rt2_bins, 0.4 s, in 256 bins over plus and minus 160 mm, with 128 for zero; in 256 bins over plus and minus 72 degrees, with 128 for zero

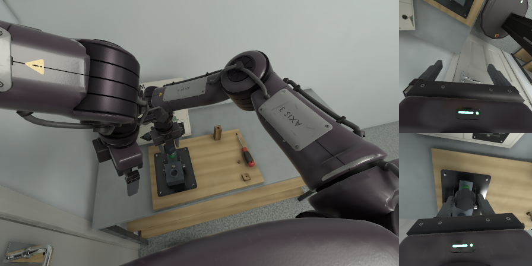R 551 -14 123, 0 -1 -100, 16 -99 1, 58. L 354 102 373, -2 28 -96, -95 -30 -6, 110. Base. Head -17 52. Camera 128 -21 750, 58 -18 -79, -29 -96 0

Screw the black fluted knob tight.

0 128 128 129 128 128 213 121 128 128 128 128 128 128 0 128 128 128 128 128
